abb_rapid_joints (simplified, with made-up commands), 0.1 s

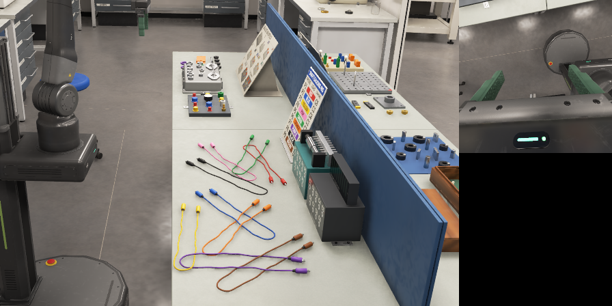R joints -61 17 70 0 93 61, 328 362 1256, 0 0 -100, 0 -100 0, 110. Torso joints 507. Base. Camera 628 -1964 1786, 2 91 -41, 100 -1 3
MoveAbsJ [-61.5,17.4,69.7,0.0,92.9,61.5], v10, fine, tool0;
g_MoveTo 110.0;
Set_torso [506.9];
Set_base [0.0,0.0,0.0];

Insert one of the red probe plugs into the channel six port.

MoveAbsJ [-61.4,17.2,69.9,0.0,92.8,61.4], v150, fine, tool0;
Set_base [13.1,-21.3,0.0];
